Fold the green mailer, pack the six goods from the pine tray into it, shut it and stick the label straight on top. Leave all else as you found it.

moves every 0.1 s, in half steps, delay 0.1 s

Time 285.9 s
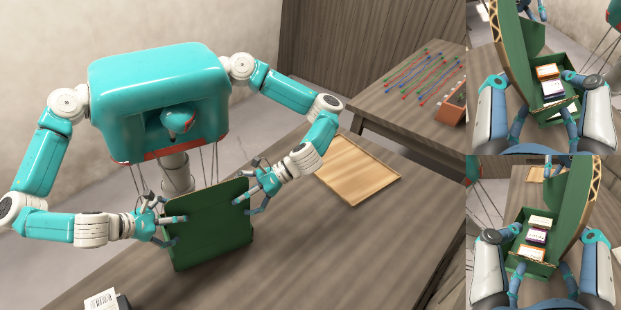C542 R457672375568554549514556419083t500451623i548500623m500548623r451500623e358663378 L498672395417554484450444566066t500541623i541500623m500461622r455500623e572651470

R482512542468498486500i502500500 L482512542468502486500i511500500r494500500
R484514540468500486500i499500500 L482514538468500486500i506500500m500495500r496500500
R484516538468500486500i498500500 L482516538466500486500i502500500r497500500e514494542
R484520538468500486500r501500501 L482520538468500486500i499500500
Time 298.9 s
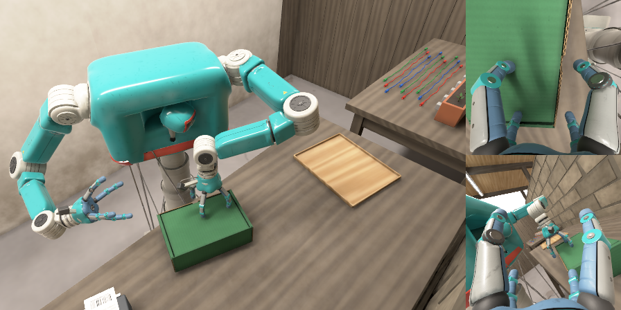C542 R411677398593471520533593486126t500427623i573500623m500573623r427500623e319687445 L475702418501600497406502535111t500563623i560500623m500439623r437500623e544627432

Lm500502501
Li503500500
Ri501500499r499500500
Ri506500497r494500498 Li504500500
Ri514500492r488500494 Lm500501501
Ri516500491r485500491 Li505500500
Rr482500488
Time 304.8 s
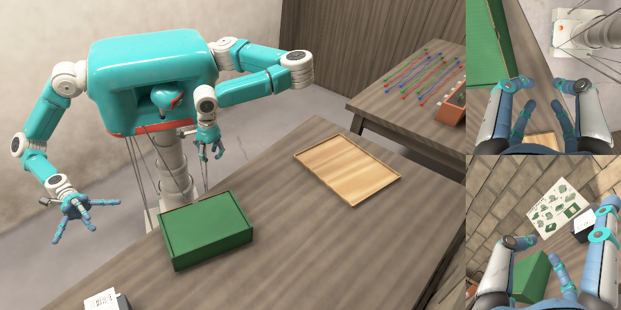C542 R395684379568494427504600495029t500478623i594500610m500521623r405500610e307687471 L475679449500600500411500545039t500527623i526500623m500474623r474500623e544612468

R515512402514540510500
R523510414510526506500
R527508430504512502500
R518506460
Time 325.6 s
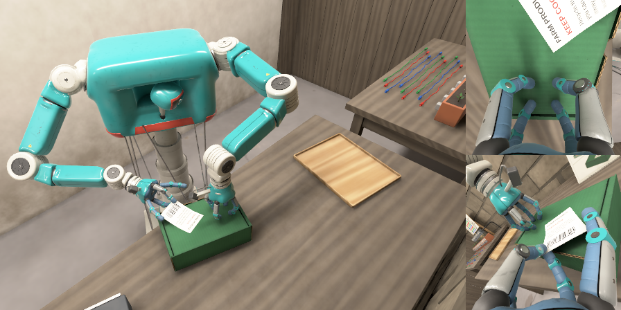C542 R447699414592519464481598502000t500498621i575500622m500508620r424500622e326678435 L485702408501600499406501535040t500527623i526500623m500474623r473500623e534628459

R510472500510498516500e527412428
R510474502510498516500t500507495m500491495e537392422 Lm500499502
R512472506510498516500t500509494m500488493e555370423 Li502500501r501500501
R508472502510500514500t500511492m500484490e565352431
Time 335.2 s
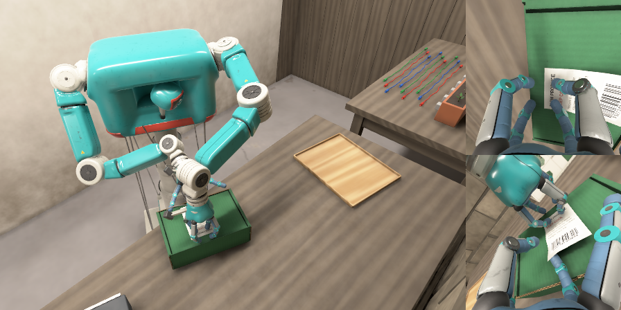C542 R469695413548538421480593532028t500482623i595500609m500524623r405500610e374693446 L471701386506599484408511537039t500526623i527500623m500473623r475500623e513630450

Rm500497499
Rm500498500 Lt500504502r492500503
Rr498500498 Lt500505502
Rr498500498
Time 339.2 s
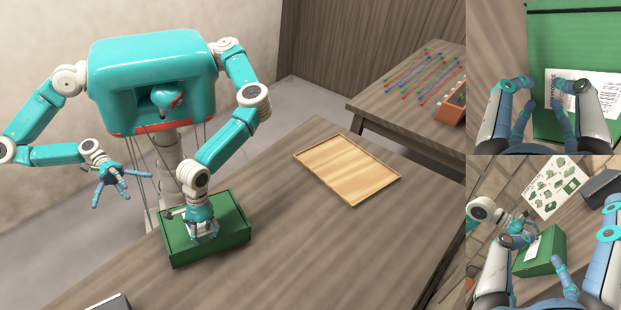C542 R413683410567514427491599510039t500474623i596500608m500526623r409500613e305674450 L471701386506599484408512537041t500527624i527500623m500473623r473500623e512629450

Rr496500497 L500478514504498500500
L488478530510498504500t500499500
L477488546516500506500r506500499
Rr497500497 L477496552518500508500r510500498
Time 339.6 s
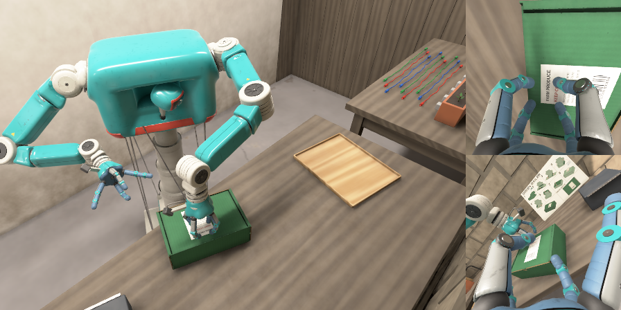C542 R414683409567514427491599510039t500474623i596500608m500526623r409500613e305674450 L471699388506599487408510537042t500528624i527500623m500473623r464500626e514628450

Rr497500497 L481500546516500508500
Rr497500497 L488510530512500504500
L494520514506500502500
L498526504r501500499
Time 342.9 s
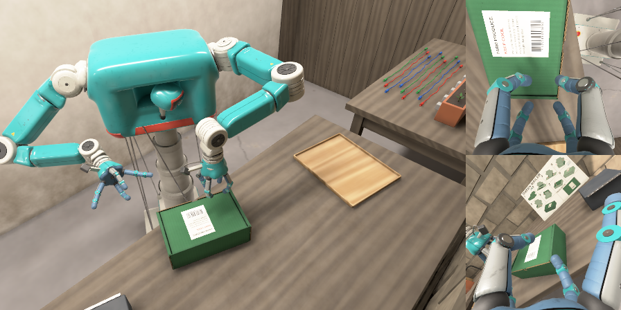C542 R414683409567514427491599510039t500474623i596500608m500526623r407500611e305674450 L481685419500600500407500538051t500533624i532500623m500468624r468500623e537619462

L563472549t500504500i505500500m500495500r495500500
L561472551m500497500r497500500
L561470549t500504500i505500500m500495500r495500500
L557472545
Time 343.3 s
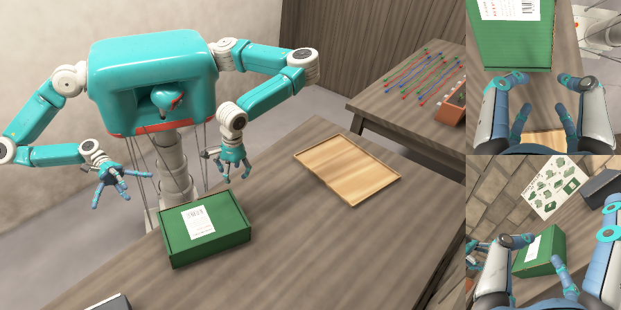C542 R414683409567514427491599510039t500474623i596500608m500526623r407500611e305674450 L494680428500600500407500538059t500536624i536500623m500464624r464500623e550613474

L536484528
L512494510
hold
L498498500500500500500
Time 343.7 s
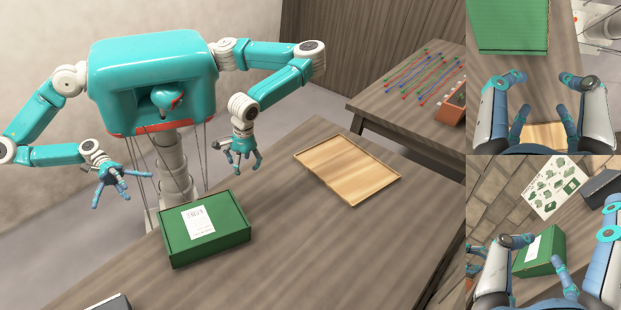C542 R413683409567514427491599510039t500474623i596500608m500526623r407500611e305674450 L502677434500600500407500538065t500539624i539500623m500460624r460500623e556611482

hold
hold
hold
hold
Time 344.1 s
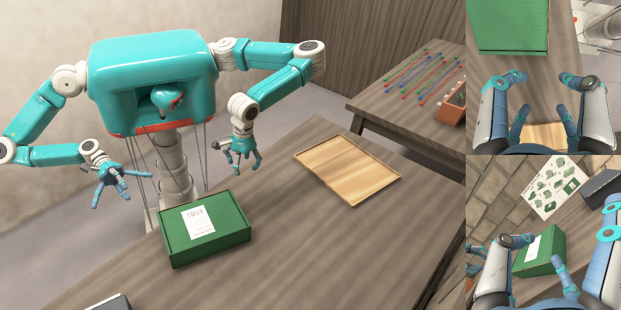C542 R414683409567514427491599510039t500474623i596500608m500526623r407500611e305674450 L502677434500600500407500538065t500539624i539500623m500460624r460500623e556611482

hold
hold
hold
hold
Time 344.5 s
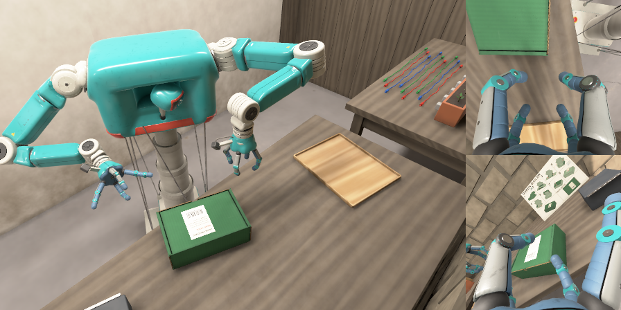C542 R414683409567514427491599510039t500474623i596500608m500526623r407500611e305674450 L502677434500600500407500538065t500539624i539500623m500460624r460500623e556611482

hold
hold
hold
hold
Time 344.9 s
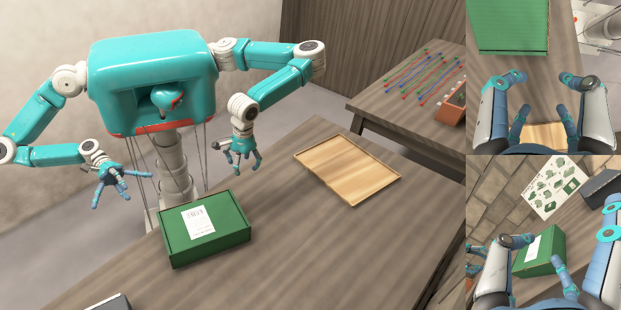C542 R414683409567514427491599510039t500474623i596500608m500526623r407500611e305674450 L502677434500600500407500538065t500539624i539500623m500460624r460500623e556611482

done
